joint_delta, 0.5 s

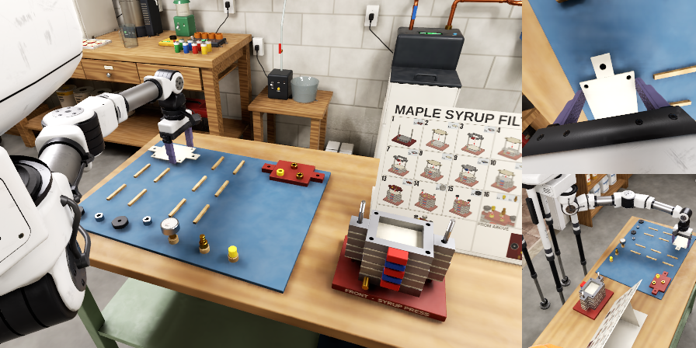R joints -44 88 94 43 89 86 91, 880 271 28, 0 1 -100, -100 0 0, 89. Torso joints 654. Base. Camera 130 -317 567, 76 32 -57, 37 -93 -3

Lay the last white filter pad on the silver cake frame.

R466558477607475552429492 B500500500
